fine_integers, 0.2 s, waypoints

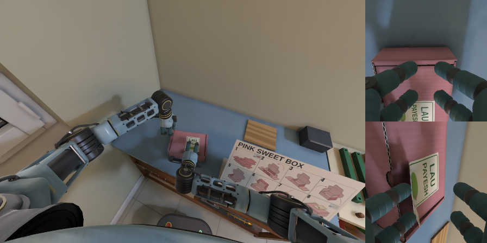R 449 12 111, 83 -6 -56, 56 -4 83, 44, tips 19 -23 130, 19 37 132, -19 37 132, -19 -20 130. L 531 142 141, 5 -6 -100, 100 -2 5, 17, tips 19 16 131, 19 -17 131, -19 -17 131, -19 17 131. Base. Head 9 52. Camera 128 12 746, 61 9 -78, 15 -99 0
44939,1193,11056,16778,15610,8291,4366,1876,-2290,13000,1857,3696,13157,-1857,3651,13161,-1857,-1963,13046,53098,14242,14101,21945,21371,-109,1703,1868,1626,13082,1857,-1697,13149,-1857,-1701,13132,-1857,1680,13097,0,0,0,1489,9005

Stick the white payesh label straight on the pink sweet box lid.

45024,1182,11036,16777,15600,8294,4490,1878,-2391,13031,1857,3675,13157,-1857,3630,13162,-1857,-1941,13013,53161,9668,10947,20974,20707,-2074,1728,1868,1631,13079,1857,-1628,13159,-1857,-1761,13179,-1857,1678,13137,24,12,5,1483,9005
